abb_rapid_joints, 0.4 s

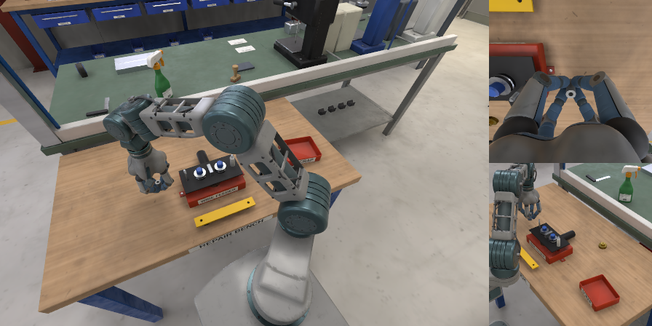R joints 50 -92 32 81 1 68 2, 499 173 96, 0 -1 -100, 77 64 0, 12, tips 0 -15 157, 15 0 157, 0 16 157, -15 0 157. Torso joints 560. Base. Camera 7 126 688, 56 -31 -76, -48 -88 0
MoveAbsJ [49.5,-91.8,31.9,80.8,0.5,67.5,1.9], vmax, fine, tool0;
g_MoveTo 11.6;
Set_thumb [0.0,-15.0,157.1];
Set_index [15.5,0.0,157.4];
Set_middle [0.0,15.5,157.1];
Set_ring [-15.1,0.0,157.0];
Set_torso [559.5];
Set_base [0.0,0.0,0.0];

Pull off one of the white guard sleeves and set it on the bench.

MoveAbsJ [50.4,-92.7,37.8,85.0,0.3,57.1,2.3], vmax, fine, tool0;
g_MoveTo 0.0;
Set_thumb [0.0,-6.7,153.0];
Set_index [2.0,0.0,150.4];
Set_middle [0.0,2.6,150.6];
Set_ring [-2.6,0.0,151.0];
Set_base [0.1,0.0,0.0];
